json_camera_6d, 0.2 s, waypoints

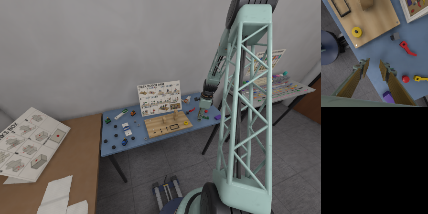R 359 97 1059, 0 75 66, 31 -63 71, 42. Base. Camera 826, 0 -75 -66
{"arm": {"position": [0.359, 0.097, 1.059], "rotation": [-0.951, -0.207, 0.231, 0.310, -0.629, 0.713], "gripper": 0.042}, "base": [0.000, 0.000, 0.000]}

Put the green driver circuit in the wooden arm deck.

{"arm": {"position": [0.370, 0.089, 1.062], "rotation": [-0.951, -0.206, 0.231, 0.309, -0.630, 0.713], "gripper": 0.042}, "base": [0.000, 0.000, 0.000]}
